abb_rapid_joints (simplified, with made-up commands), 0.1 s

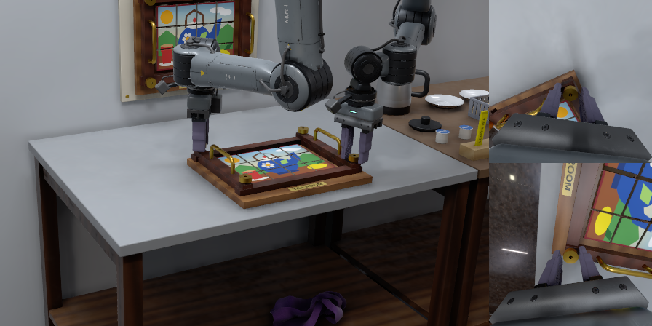R joints 10 24 -115 115 64 -89 137, 24 -36 59, 0 0 -100, 100 4 0, 33. L joints -12 -5 1 104 -66 -95 -81, 317 157 60, 0 0 -100, 58 -82 0, 36. Torso joints 538. Base. Camera -885 1431 707, 60 -71 -37, -76 -65 3
T_ROB_R: MoveAbsJ [10.3,23.6,-115.5,115.3,63.7,-89.2,137.2], v10, fine, tool0;
T_ROB_R: g_MoveTo 33.5;
T_ROB_L: MoveAbsJ [-12.2,-4.9,1.1,104.1,-66.0,-94.9,-81.0], v10, fine, tool0;
T_ROB_L: g_MoveTo 36.2;
Set_torso [537.6];
Set_base [0.0,0.0,0.0];

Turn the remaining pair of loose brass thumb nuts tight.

T_ROB_R: MoveAbsJ [9.7,24.6,-114.1,115.9,58.8,-88.9,129.5], v60, fine, tool0;
T_ROB_R: g_MoveTo 38.2;
T_ROB_L: MoveAbsJ [-12.9,-4.0,-0.2,104.9,-61.2,-94.3,-73.3], v60, fine, tool0;
T_ROB_L: g_MoveTo 39.0;
Set_base [-0.1,0.0,0.0];
